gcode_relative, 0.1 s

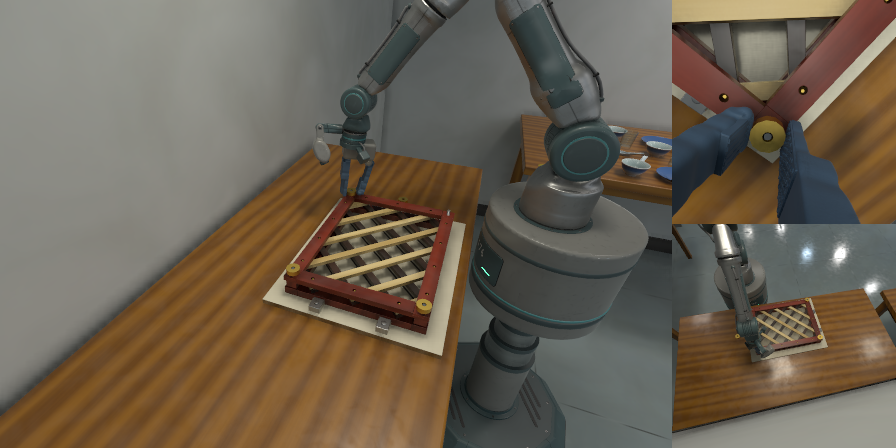R 521 -174 74, 9 1 -100, 99 3 9, 27. Base. Camera 585 742 576, -3 -83 -56, -100 3 2

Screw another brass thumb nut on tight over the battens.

G91 G1 X-0.9 Y-2.3 Z0.1 A0.0 B-0.1 C-11.0 S17.1
